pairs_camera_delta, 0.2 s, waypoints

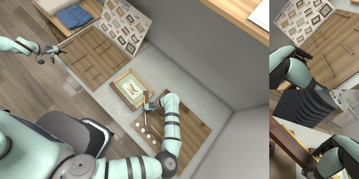R 77 129 795, -8 34 94, -100 1 -9, 17, tips 13 18 104, 12 57 105, 6 37 53. L -470 -202 796, -9 35 93, -62 71 -32, 60, tips 13 10 103, 13 -89 104, 5 -36 62. Base. Camera 871, 8 -35 -93

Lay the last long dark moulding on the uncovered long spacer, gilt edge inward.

R: position x=-22 y=-15 z=+2 rotation rx=+1.1 ry=-5.7 rz=-16.0 grip=-15 thumb thumb_x=+1 thumb_y=+12 thumb_z=-3 index index_x=+2 index_y=-13 index_z=-3 middle middle_x=+0 middle_y=+0 middle_z=+0 | L: position x=+0 y=+0 z=+0 rotation rx=+0.0 ry=+0.1 rz=+0.0 grip=+1 thumb thumb_x=+1 thumb_y=+0 thumb_z=+0 index index_x=+0 index_y=+0 index_z=+0 middle middle_x=+0 middle_y=+0 middle_z=+0 | base forward=+0 left=+0 turn_left=+0.0
